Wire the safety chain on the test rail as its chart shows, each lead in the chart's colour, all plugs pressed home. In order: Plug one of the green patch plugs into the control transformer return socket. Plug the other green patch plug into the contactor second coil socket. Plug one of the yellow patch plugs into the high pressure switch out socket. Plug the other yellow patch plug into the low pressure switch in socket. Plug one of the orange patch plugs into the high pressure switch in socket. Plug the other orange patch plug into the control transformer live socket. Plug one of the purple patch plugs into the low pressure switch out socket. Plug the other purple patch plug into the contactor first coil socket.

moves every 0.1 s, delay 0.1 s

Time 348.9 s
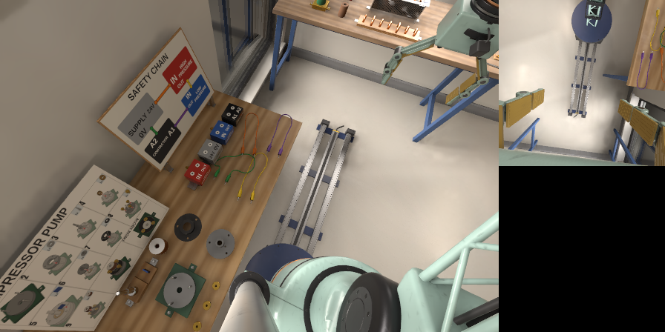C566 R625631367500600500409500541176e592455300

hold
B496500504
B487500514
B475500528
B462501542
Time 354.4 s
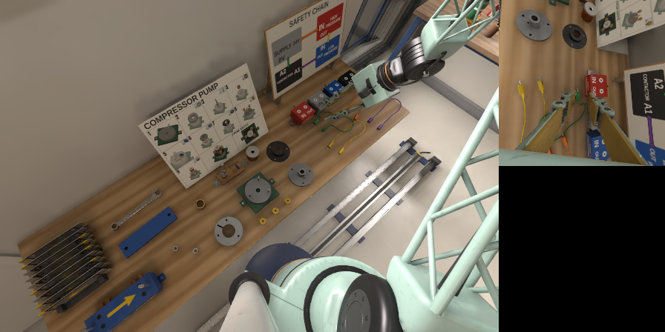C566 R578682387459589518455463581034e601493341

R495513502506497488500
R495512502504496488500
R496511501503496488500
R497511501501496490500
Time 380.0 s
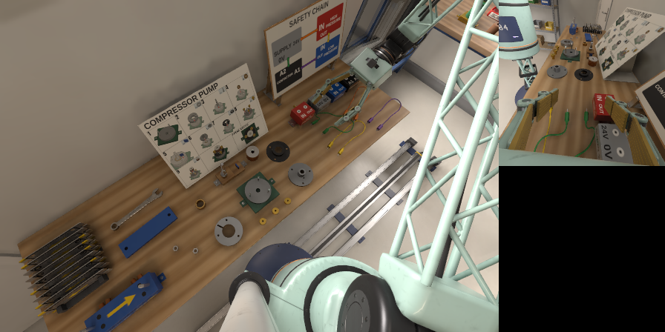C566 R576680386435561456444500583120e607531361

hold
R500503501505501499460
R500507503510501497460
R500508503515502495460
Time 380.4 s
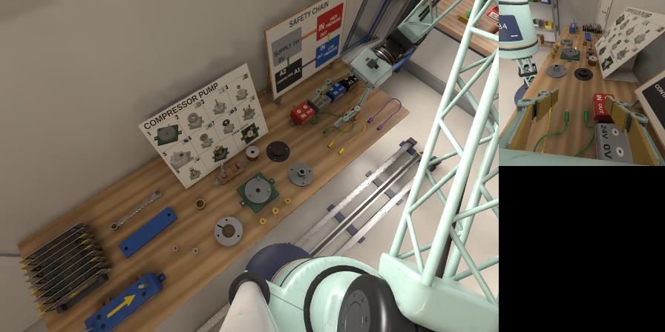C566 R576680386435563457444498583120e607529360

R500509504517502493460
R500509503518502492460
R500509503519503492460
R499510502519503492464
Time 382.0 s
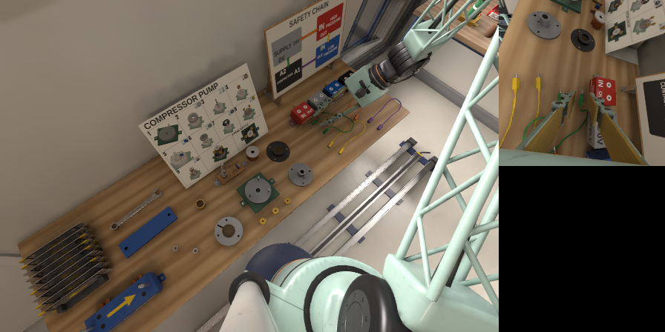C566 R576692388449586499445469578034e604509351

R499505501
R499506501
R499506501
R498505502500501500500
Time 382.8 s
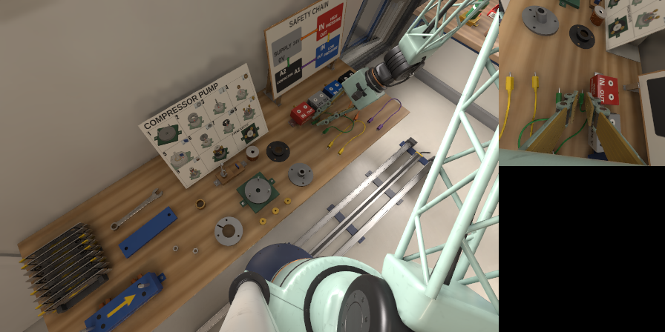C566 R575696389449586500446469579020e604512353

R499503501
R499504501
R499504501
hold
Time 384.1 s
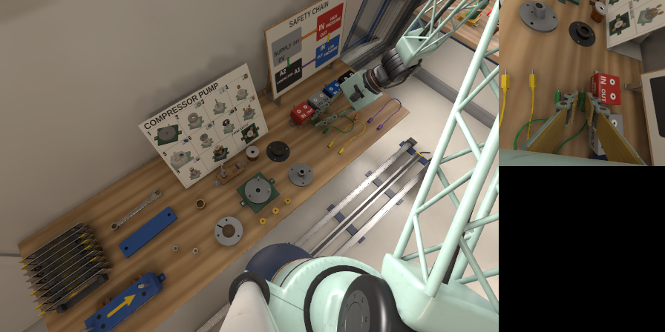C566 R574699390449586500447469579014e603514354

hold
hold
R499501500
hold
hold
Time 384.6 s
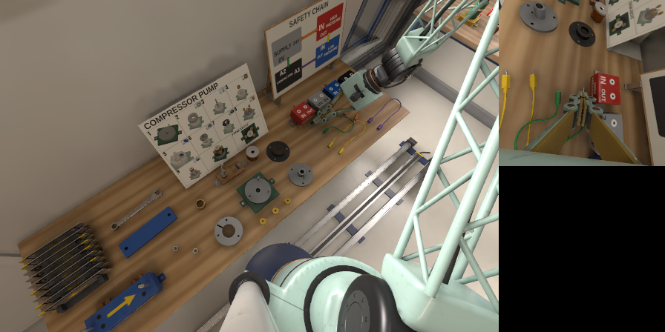C566 R574699390449586500447469579000e603514354

R501499490
R502498481
R502500481
R502502487500500500526
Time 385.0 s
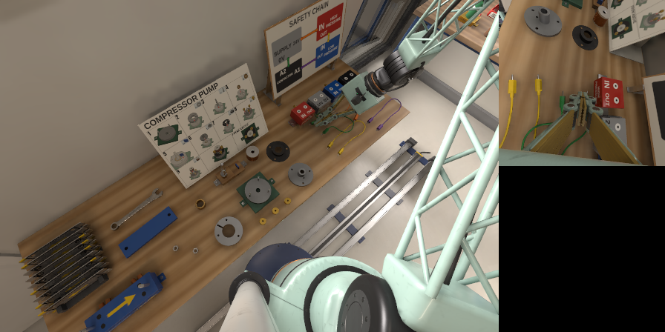C566 R575698385449586500447468578000e605512353

R501503494499500500500
hold
R500500500
hold
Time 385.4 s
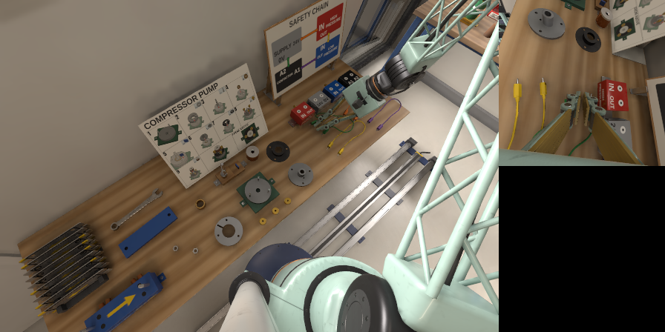C566 R575699383449586500447469579013e606513352

hold
R500500500499500500500
R500498500496499502500
R499495500492499504500
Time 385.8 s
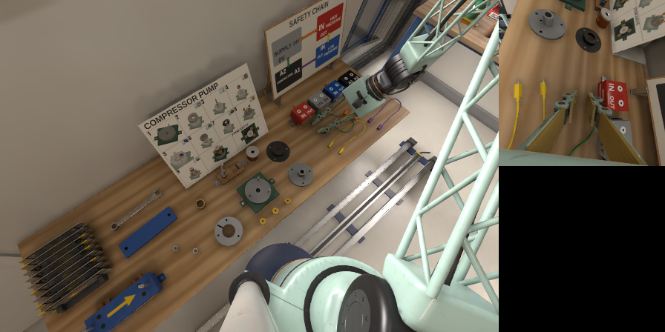C566 R575698383449586498447470579026e606513353

R500494501488498505500
R500494501486498506500
R500495501486498506500
R500496500486498506508
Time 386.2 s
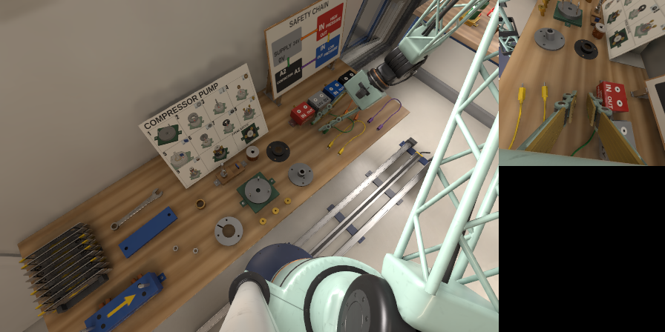C566 R575696383443580481447481582026e606520356

R500496501486498506500
R500497501486498507500
R500498502486498507500
R500498501487498506500
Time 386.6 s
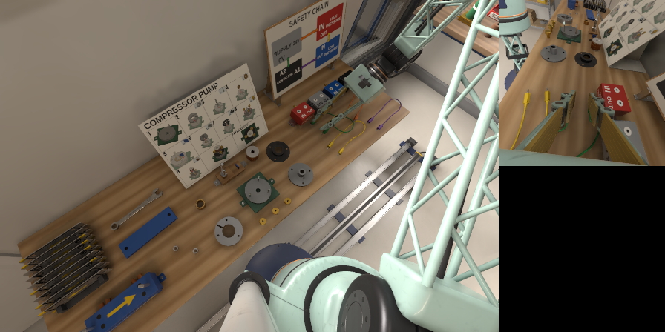C566 R575694383437569464445494583034e608532362

R500499503490499505500
R500498504493499504500
R501500505
R500501505
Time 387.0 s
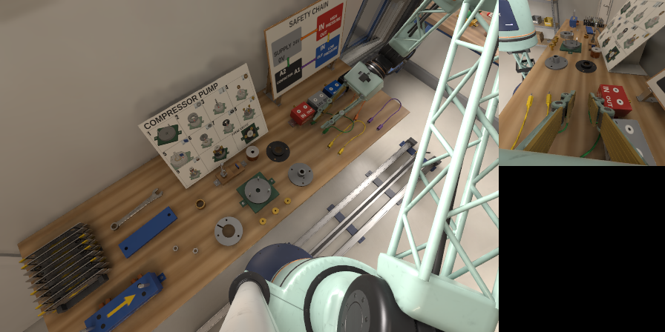C566 R576693385435562456444500583034e608540365

hold
hold
hold
hold
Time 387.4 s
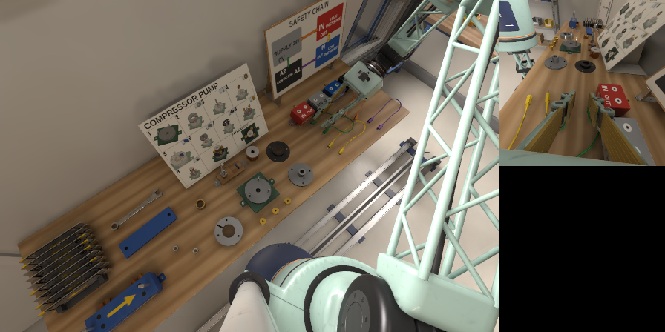C566 R576694386435562456444500583034e608541365

hold
R500486500500500500540
R500473500500500500540
R500469500500500500540
R500476500500500500540
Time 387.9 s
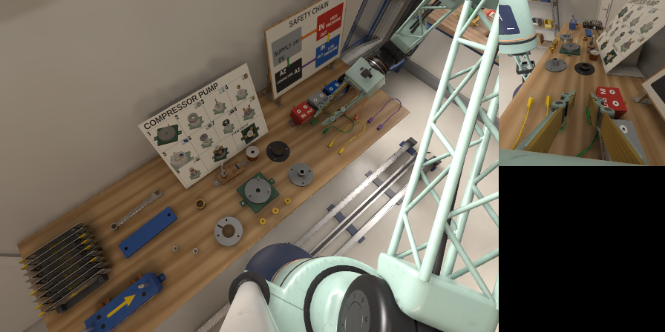C566 R576688386435562456444500583034e608537364

R500484500499500500540
R500490500499500501540
R500496500499500501540
R500498501500500501532
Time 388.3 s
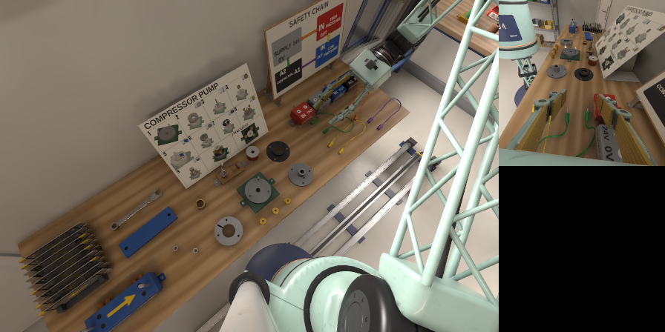C566 R576680386435562456444500583088e607530361

hold
R500500500
hold
hold
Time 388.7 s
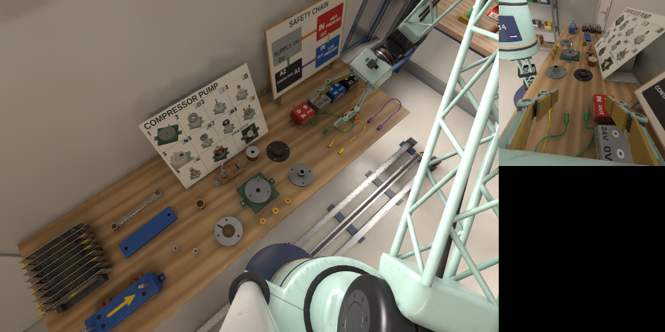C566 R576680386434562456444499583120e607530361

R500503501504501499460
R500506503508502497460
R500507503512503496460
R500507503515504494460
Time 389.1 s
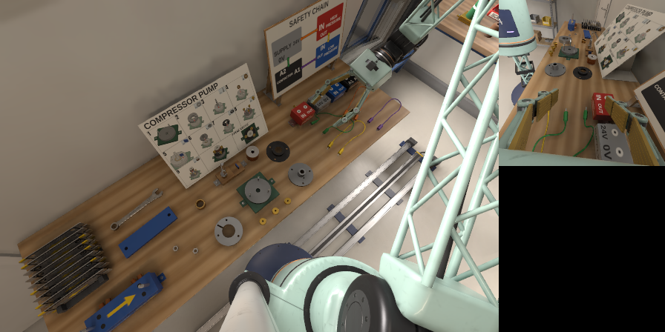C566 R576682386435566462446494584114e607525359

R500507502516504493460
R499507502516503493460
R499509502515503492460
R500509501515503492469
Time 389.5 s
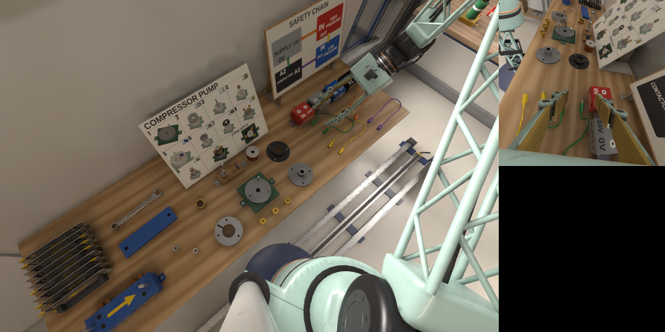C566 R575685387439577481449480583057e606513353

R500508501514503492500
R500509500511503493500
R499508500507502495500
R500507500504501496500
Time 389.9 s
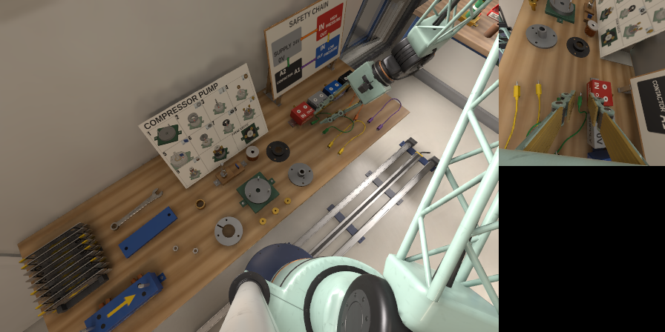C566 R575689388446584497450470581033e604508350

R500507500
R500506500501500499500
R500504500
R500502500
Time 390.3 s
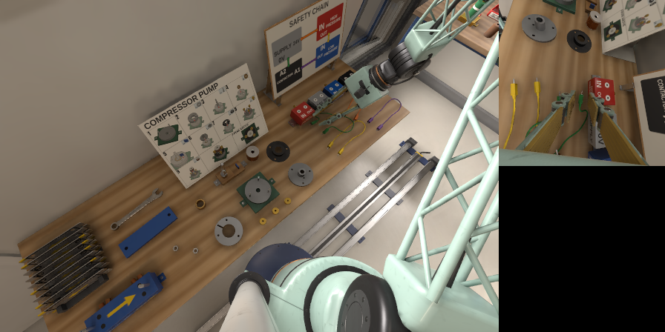C566 R575692388449586502450469580033e604508350

hold
R500501500
hold
hold
R500502501500501500487
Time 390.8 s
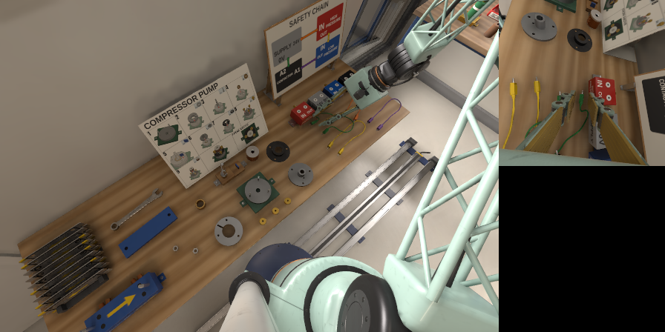C566 R575692388449586501450469580033e604508350

R499504501
R499505501
R499504501
R499504502
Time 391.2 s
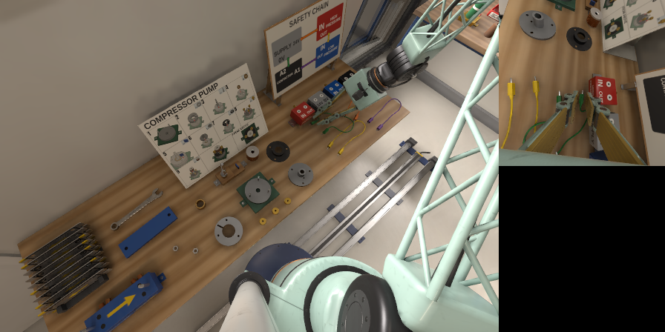C566 R575694388449586502450469581020e604509351

R499504502
R499504501500501500500
R500504501
R500504501
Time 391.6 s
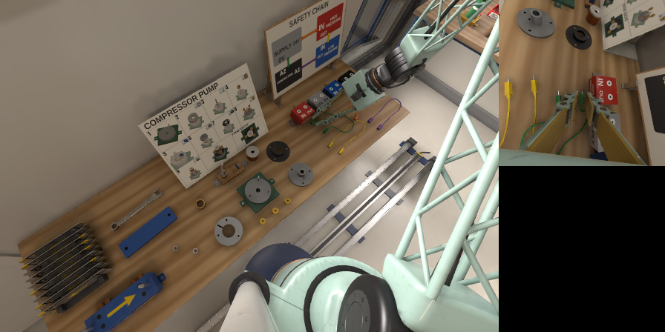C566 R574696389449586502451469581020e604511352

R500504501
R499503501
R499503501
R499503501
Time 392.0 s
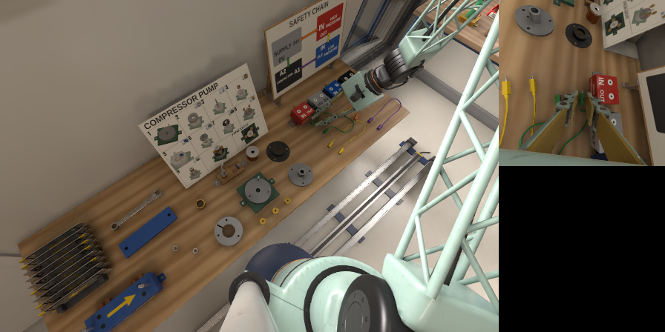C566 R574697389449586502451469581020e604512353

R500503501
R500503501
hold
R499501500
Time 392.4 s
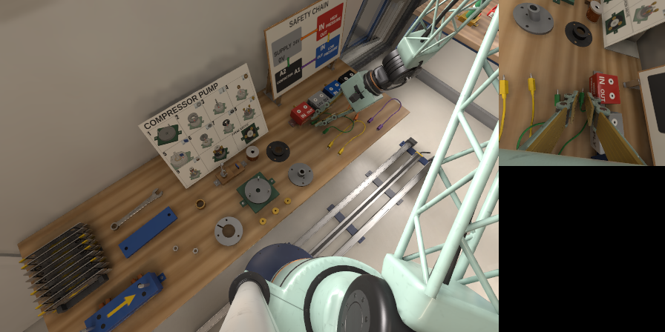C566 R574698389449586502451469581020e604513354

hold
R500501500
R500501500
hold
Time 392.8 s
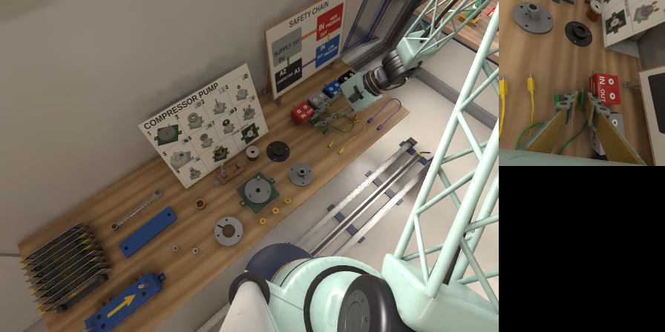C566 R574699389449586502451469581020e604514354

R500501500500500500480
hold
hold
hold
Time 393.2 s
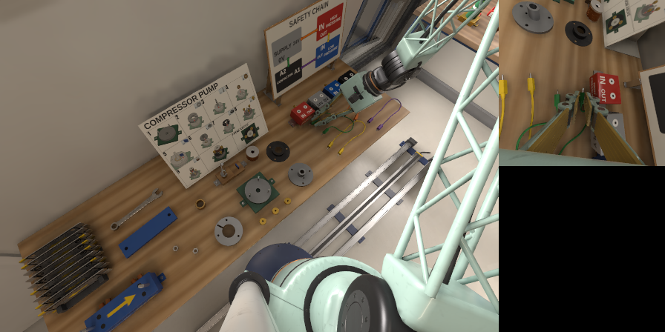C566 R574699389449586502451469581008e604514354

hold
hold
hold
hold
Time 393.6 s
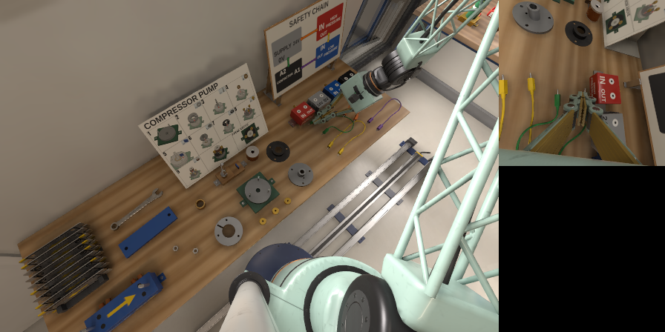C566 R574699390449586502451469581000e604514354

R501499491
R502498482
R502499481
R501502487500500500526
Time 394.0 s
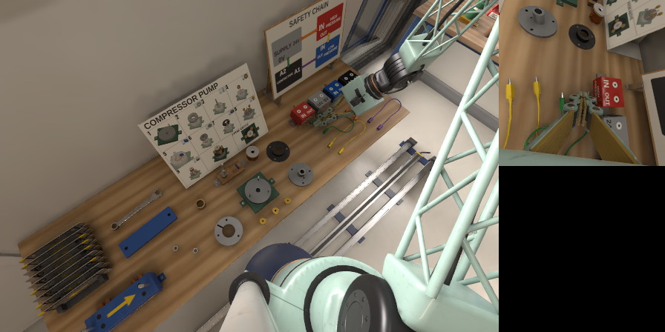C566 R574698384449586503451468581000e605512352

R501502494
R501501497499500500500
hold
hold
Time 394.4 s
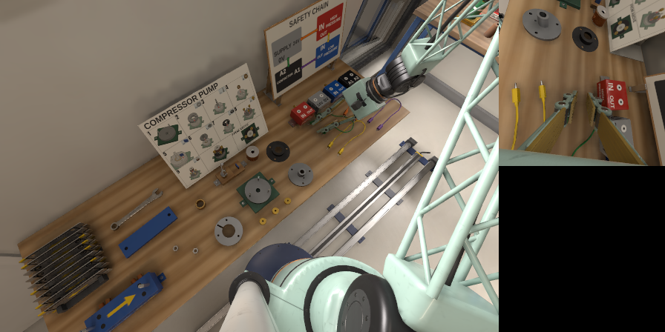C566 R575699382449586503451469581026e606512352

hold
R499500500499500500500
R499498501496499502500
R499495501492498504500
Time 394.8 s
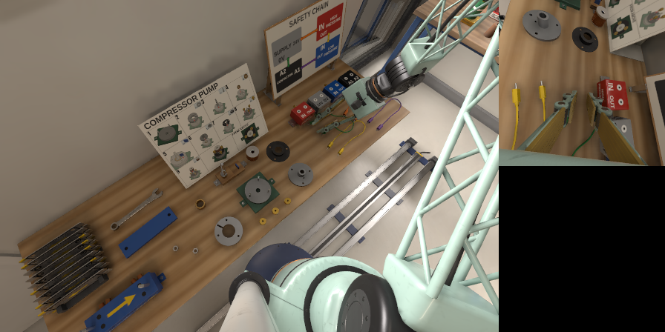C566 R575699382449586502451470582026e606512352

R500494501489498506500
R500494500487498506500
R501495500486498507500
R500496501486498507508
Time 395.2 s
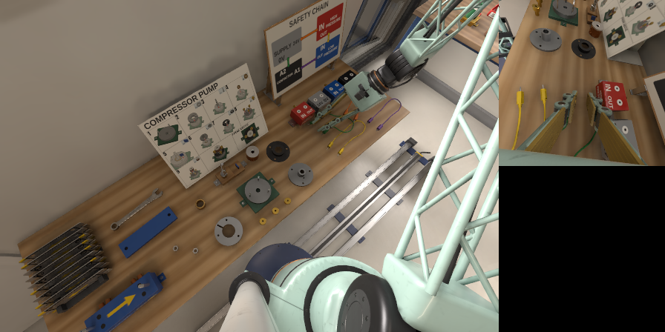C566 R575696383442580484451481585026e607519356

R500497501486498507500
R500497501486498507500
R500497501487498507500
R501497502487498507500
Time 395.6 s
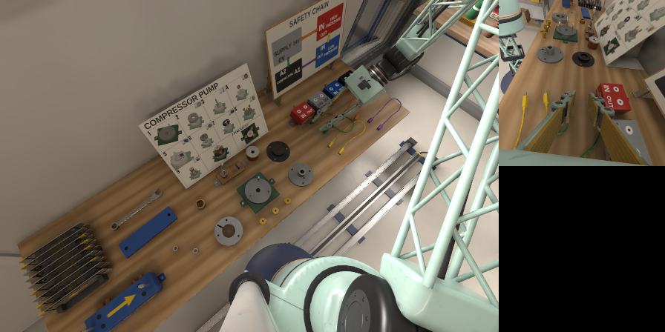C566 R575694383436570467449494586034e608530361

R500498503490499506500
R501499504494500504500
R501499504497500503500
R501499505
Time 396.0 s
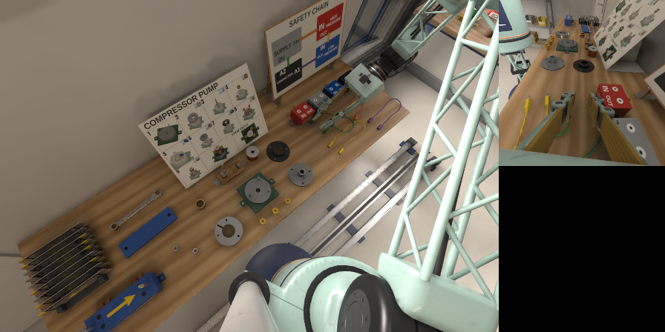C566 R575694384433562460448500586034e609538363

R500501503
hold
hold
R503498503500504502490
